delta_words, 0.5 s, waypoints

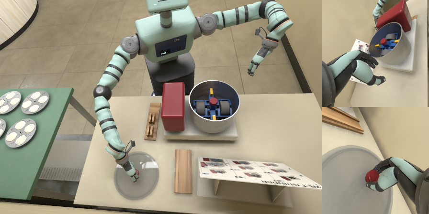R -264 948 194, 0 100 0, 43 0 -90, 32, tips 13 19 104, 18 64 105, 3 64 105. L 354 680 593, 4 100 -4, 67 0 74, 37, tips 13 -14 104, 18 -64 105, 3 -64 106. Base. Camera 985, -11 84 52, 99 13 0

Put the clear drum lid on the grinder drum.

R right 16 up 191 away 11 ccw 18 close 15t502527491i499482496m501490497 L right 0 tipaway 0 open 1t500500500i500500500m500501500 B500500500
